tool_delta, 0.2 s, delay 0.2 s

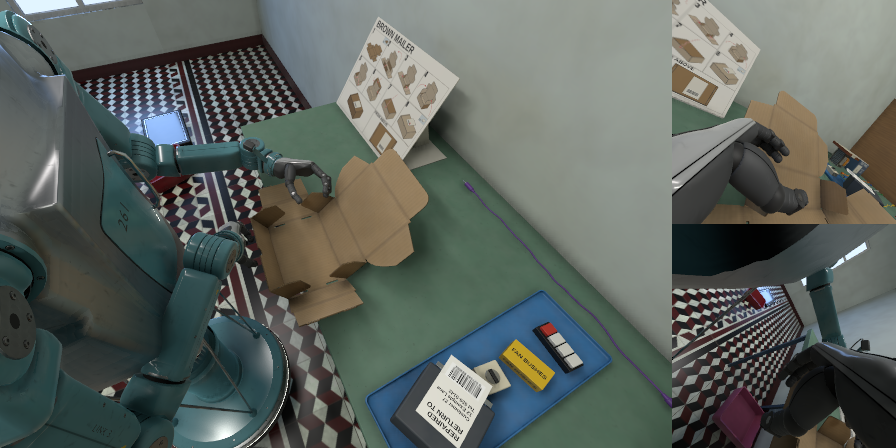R -219 631 404, 28 94 18, -41 -5 91, 50, tips 15 14 124, 21 79 125, 4 79 125. L -72 574 531, 35 15 -92, -94 6 -35, 52, tips 15 -13 124, 21 -80 125, 4 -80 125. Base. Camera 1467, -2 79 61, 100 2 0

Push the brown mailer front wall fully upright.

R491501499500500500501t500500500i500500500m500501500 L488503501498501486499t500499500i500500500m500500499 B500500500
